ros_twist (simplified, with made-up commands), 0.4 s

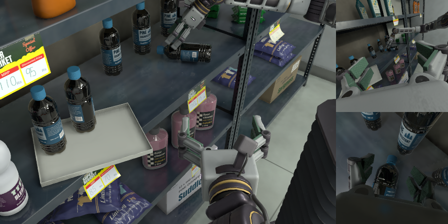R 634 -517 81, 63 8 -77, -3 -99 -13, 92. L 502 163 276, 5 -100 -7, -100 -6 6, 112. Camera 563 618 698, 6 -76 -65, -100 -8 0

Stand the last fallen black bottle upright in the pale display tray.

right_twist: {linear: {x: -0.108, y: 0.024, z: -0.062}, angular: {x: 0.01, y: 0.63, z: -0.04}}
right_gripper: {position: 0.092}
left_twist: {linear: {x: 0.000, y: 0.000, z: 0.000}, angular: {x: 0.00, y: 0.00, z: 0.00}}
left_gripper: {position: 0.112}
